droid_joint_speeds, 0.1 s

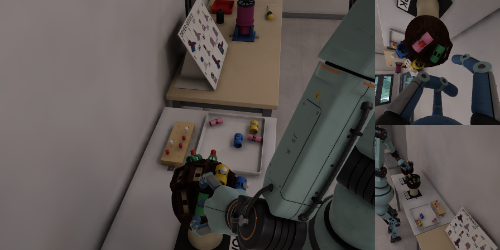R joints -47 4 142 -62 61 89, 306 70 270, 46 -57 -68, 89 24 40, 58, tips 0 29 102, 36 20 146, -36 21 147. Torso joints 307. Base. Camera 223 491 867, 21 -73 -65, -97 -23 -5

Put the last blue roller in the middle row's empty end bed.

[0.51, -0.45, -0.04, 0.11, -0.17, -0.76, 0.59, 0.000, 0.000, 0.000, 0.000, 0.000, 0.000, 0.000, 0.000, 0.000, 0.000, 0.000, 0.000, 0.00]
